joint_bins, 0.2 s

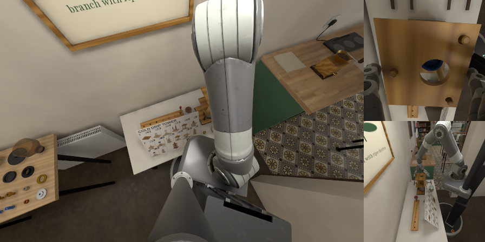R joints -53 32 -50 120 22 51 111, 507 85 314, 0 0 -100, -80 -60 0, 152, tips 0 -92 176, 30 122 159, 0 90 178, -30 124 157. Torso joints 892. Base. Head 17 69. Camera -6 173 995, 35 10 -93, 29 -96 0

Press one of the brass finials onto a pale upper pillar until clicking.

125 125 124 127 122 132 130 255 128 128 128 128 128 128 128 128 128 128 128 128 128 128 128 128 128 128
